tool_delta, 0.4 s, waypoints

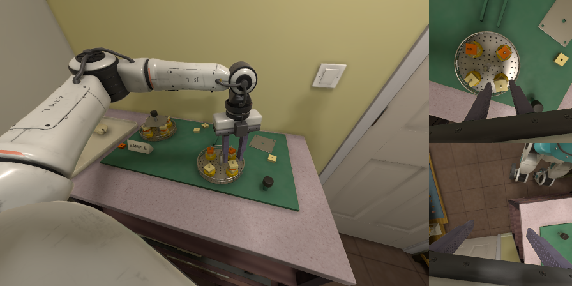R 428 169 39, 0 100 0, -85 0 52, 128. L 63 351 352, 0 100 1, 98 0 21, 42. Base. Head 32 39. Camera 432, 0 63 78, 100 0 0

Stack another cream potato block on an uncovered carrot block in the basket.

R500500500 L579490481494510527500 B500500500
